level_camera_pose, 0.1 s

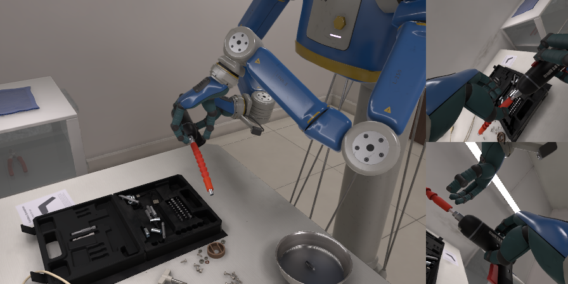R -77 443 919, -84 48 -25, -46 -88 -13, 38, tips 15 18 124, 21 71 125, 4 72 125. L -39 418 791, 0 100 -4, 96 1 28, 34, tips 15 -22 124, 21 -71 125, 4 -72 125. Base. Camera 620, 0 48 88, 100 0 0
R481611480416548475454412487038t500500500i500500500m500500500 L490604448500600496596501528034t500500500i500500500m500500500 B500500500

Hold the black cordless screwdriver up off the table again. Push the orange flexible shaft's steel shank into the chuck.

R481612480418552475450415485024t503528493i499483495m501492498 L492597441500600495596501528034m500499500
